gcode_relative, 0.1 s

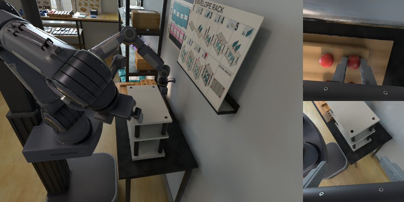R 262 -373 446, 27 52 -81, 89 -46 0, 110. L 574 225 50, 0 0 -100, 1 -100 0, 26. Base. Camera 250 -751 772, 21 78 -59, 98 -19 9

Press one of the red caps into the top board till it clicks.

T2 G91 G1 X0.0 Y0.0 Z0.0 A0.0 B0.0 C0.0 S0.0
